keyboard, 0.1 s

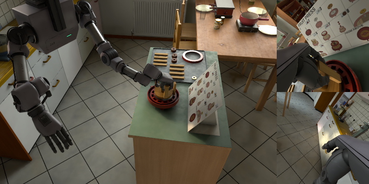R -347 747 548, 0 100 0, 78 0 -62, 96, tips 15 -12 123, 26 105 124, 5 106 125, -16 106 122, -40 102 103. L 153 963 1077, 1 99 16, -95 6 -32, 10, tips 14 -29 124, 22 -64 125, 5 -45 63, -12 -43 56, -28 -40 51. Base. Camera 1929, -2 67 74, 100 3 0

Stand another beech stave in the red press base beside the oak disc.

L> f2 x10
